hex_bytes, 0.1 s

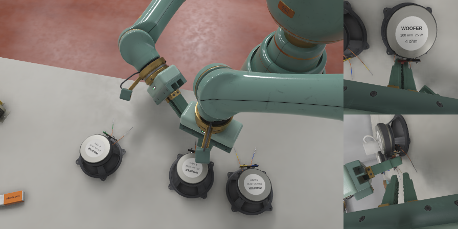R 27 583 308, 58 41 -70, -33 91 27, 11. L 57 603 246, -5 100 -8, -87 0 49, 2. Camera 631, -2 87 49, 100 3 0

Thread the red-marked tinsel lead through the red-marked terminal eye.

800800800800800800E657FA804806800800800E4B
